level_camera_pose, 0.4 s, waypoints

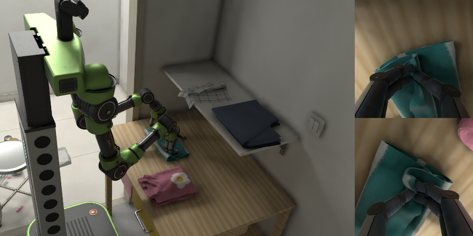R 102 1321 1562, 3 100 2, -46 3 -89, 0, tips 0 -7 142, 12 9 144, -12 7 144. L 24 1321 1735, 3 100 2, 100 -3 1, 0, tips 0 7 142, 12 -7 144, -12 -8 145. Base. Camera 2104, 6 58 81, 99 -10 0
R526830641503600502454503411000t500500500i500500500m500500500 L506830684503600502600497501000t500500500i500500500m500500500 B500500500

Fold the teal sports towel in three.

R526830641512599506452511413000t500498501i500501500m500503501 L506830684512599505599488504000t500502500i500497500m500499500
